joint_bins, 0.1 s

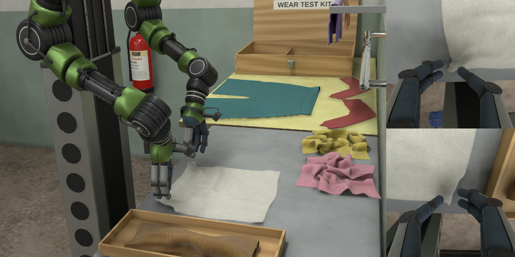R joints 10 -35 102 38 -83 62, 182 -171 846, 0 -1 -100, 12 -99 1, 25, tips 0 -22 145, 12 21 147, -12 21 147. L joints -33 -33 103 43 -59 96, 183 77 856, 0 0 -100, -14 -99 0, 25, tips 0 21 146, 12 -21 147, -12 -21 147. Torso joints 824. Base. Camera 628 -1185 1405, -32 89 -34, 95 32 -5

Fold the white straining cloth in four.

123 134 127 125 120 124 41 128 127 129 128 129 129 128 129 129 135 135 125 126 112 115 39 128 131 130 128 128 129 128 128 129 128 128 128 128
